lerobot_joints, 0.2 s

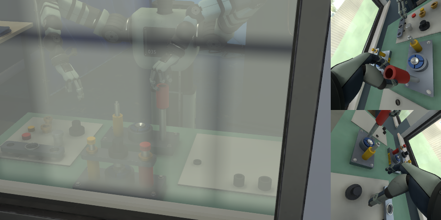R joints 155 59 23 117 32 -23 -84, 449 -253 174, 0 0 -100, 59 80 0, 81, tips 13 -11 103, 20 89 104, 5 90 105, -8 34 55. L joints 143 36 56 122 41 -8 -40, 453 81 235, 0 1 -100, -77 64 1, 38, tips 12 -11 105, 20 -62 105, 5 -62 105, -9 -36 47. Torso joints 737. Base. Camera 1944 450 844, -88 -21 -42, -23 97 -1
{"right_j1.pos": 154.5, "right_j2.pos": 59.4, "right_j3.pos": 23.2, "right_j4.pos": 117.1, "right_j5.pos": 32.0, "right_j6.pos": -23.0, "right_j7.pos": -84.4, "right_grip.pos": 100, "right_thumb_x.pos": 12.6, "right_thumb_y.pos": -10.6, "right_thumb_z.pos": 103.2, "right_index_x.pos": 19.7, "right_index_y.pos": 88.9, "right_index_z.pos": 104.3, "right_middle_x.pos": 5.3, "right_middle_y.pos": 89.6, "right_middle_z.pos": 105.3, "right_ring_x.pos": -8.5, "right_ring_y.pos": 33.9, "right_ring_z.pos": 55.3, "left_j1.pos": 143.2, "left_j2.pos": 36.1, "left_j3.pos": 55.5, "left_j4.pos": 122.1, "left_j5.pos": 41.1, "left_j6.pos": -7.9, "left_j7.pos": -40.1, "left_grip.pos": 47, "left_thumb_x.pos": 12.4, "left_thumb_y.pos": -11.0, "left_thumb_z.pos": 104.5, "left_index_x.pos": 19.8, "left_index_y.pos": -61.7, "left_index_z.pos": 105.1, "left_middle_x.pos": 4.9, "left_middle_y.pos": -62.0, "left_middle_z.pos": 105.2, "left_ring_x.pos": -8.6, "left_ring_y.pos": -35.6, "left_ring_z.pos": 47.4, "t1.pos": 737.0, "forward.pos": 0.0, "left.pos": 0.0, "turn_left.pos": 0.0}

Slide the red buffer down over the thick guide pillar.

{"right_j1.pos": 154.5, "right_j2.pos": 59.4, "right_j3.pos": 23.2, "right_j4.pos": 117.2, "right_j5.pos": 32.0, "right_j6.pos": -23.0, "right_j7.pos": -84.4, "right_grip.pos": 100, "right_thumb_x.pos": 12.5, "right_thumb_y.pos": -10.3, "right_thumb_z.pos": 103.3, "right_index_x.pos": 19.8, "right_index_y.pos": 89.0, "right_index_z.pos": 104.3, "right_middle_x.pos": 5.3, "right_middle_y.pos": 89.6, "right_middle_z.pos": 105.3, "right_ring_x.pos": -8.4, "right_ring_y.pos": 33.9, "right_ring_z.pos": 55.3, "left_j1.pos": 142.7, "left_j2.pos": 36.1, "left_j3.pos": 55.2, "left_j4.pos": 122.4, "left_j5.pos": 40.8, "left_j6.pos": -7.1, "left_j7.pos": -40.1, "left_grip.pos": 29, "left_thumb_x.pos": 12.6, "left_thumb_y.pos": -22.8, "left_thumb_z.pos": 103.3, "left_index_x.pos": 19.8, "left_index_y.pos": -56.0, "left_index_z.pos": 104.3, "left_middle_x.pos": 4.9, "left_middle_y.pos": -56.2, "left_middle_z.pos": 103.6, "left_ring_x.pos": -8.5, "left_ring_y.pos": -34.8, "left_ring_z.pos": 48.3, "t1.pos": 737.0, "forward.pos": 0.0, "left.pos": -0.1, "turn_left.pos": 0.0}
